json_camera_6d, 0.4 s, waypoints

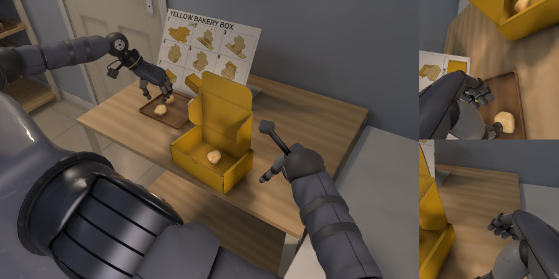R 164 70 802, -35 41 84, 69 -49 53, 84, tips 14 -2 124, 21 96 125, 4 96 125, -12 97 122, -27 97 106. L -185 -145 1123, -1 61 79, -98 -14 10, 36, tips 15 -21 124, 21 -73 126, 4 -73 125, -13 -73 122, -27 -75 109. Base. Camera 1500, -5 -75 -66
{"right": {"position": [0.164, 0.070, 0.802], "rotation": [-0.627, -0.770, 0.115, 0.695, -0.487, 0.530], "gripper": 0.084, "thumb": [0.014, -0.002, 0.124], "index": [0.021, 0.096, 0.125], "middle": [0.004, 0.096, 0.125], "ring": [-0.012, 0.097, 0.122], "little": [-0.027, 0.097, 0.106]}, "left": {"position": [-0.185, -0.145, 1.123], "rotation": [-0.173, 0.781, -0.600, -0.985, -0.140, 0.101], "gripper": 0.036, "thumb": [0.015, -0.021, 0.124], "index": [0.021, -0.073, 0.126], "middle": [0.004, -0.073, 0.125], "ring": [-0.013, -0.073, 0.122], "little": [-0.027, -0.075, 0.109]}, "base": [0.000, 0.000, 0.000]}

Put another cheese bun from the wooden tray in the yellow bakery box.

{"right": {"position": [0.164, 0.070, 0.802], "rotation": [-0.627, -0.770, 0.115, 0.694, -0.487, 0.530], "gripper": 0.084, "thumb": [0.014, -0.002, 0.124], "index": [0.021, 0.097, 0.125], "middle": [0.004, 0.096, 0.125], "ring": [-0.012, 0.097, 0.122], "little": [-0.027, 0.096, 0.106]}, "left": {"position": [-0.185, -0.124, 1.175], "rotation": [-0.274, 0.787, -0.553, -0.956, -0.160, 0.246], "gripper": 0.051, "thumb": [0.015, -0.014, 0.124], "index": [0.021, -0.080, 0.125], "middle": [0.004, -0.080, 0.126], "ring": [-0.013, -0.080, 0.122], "little": [-0.027, -0.083, 0.109]}, "base": [0.000, 0.000, 0.000]}
